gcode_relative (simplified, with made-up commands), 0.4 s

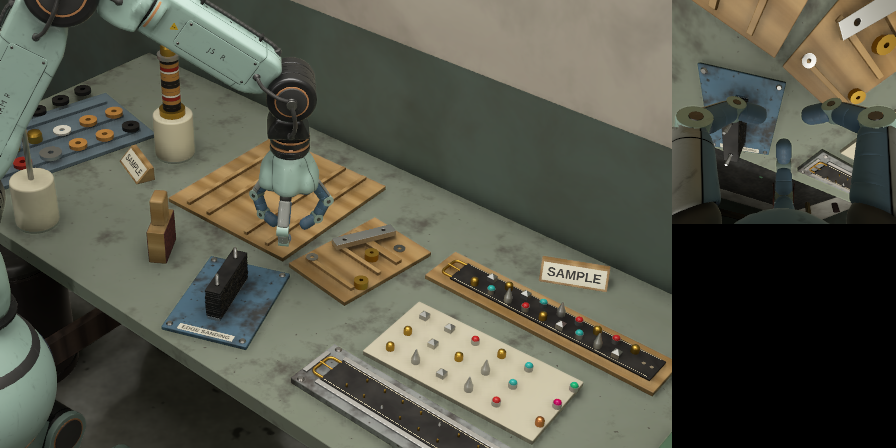R 328 -312 99, -2 1 -100, 5 -100 -1, 40, tips 0 -28 133, 24 14 133, -24 14 133. Base. Camera -756 -1235 1133, 65 49 -58, 62 -78 2

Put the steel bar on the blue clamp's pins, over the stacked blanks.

G91 G1 X80.2 Y-23.9 Z-17.3 A-0.4 B-0.1 C-15.0 S39.9
